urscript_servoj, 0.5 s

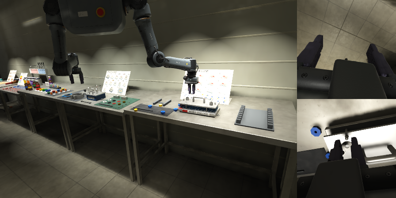R joints -4 9 59 77 -44 -80 16, 240 -592 134, -1 -1 -100, -52 -85 1, 21. L joints -12 2 13 114 19 -104 -48, 342 361 260, 0 0 -100, -29 -96 0, 94. Torso joints 761. Base. Camera -1034 -328 505, 95 6 -30, 4 -100 -8
servoj([-0.0633, 0.1611, 1.0350, 1.3359, -0.7719, -1.3884, 0.2771]) # right
rq_move(198) # right
servoj([-0.2097, 0.0356, 0.2222, 1.9941, 0.3337, -1.8108, -0.8342]) # left
rq_move(0) # left
set_torso([0.761])
set_base([0.000, 0.000, 0.0000])

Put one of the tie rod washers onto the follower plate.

servoj([-0.0949, 0.2148, 0.9342, 1.2082, -0.6743, -1.2562, 0.2656]) # right
rq_move(255) # right
set_base([0.000, 0.000, -0.0001])
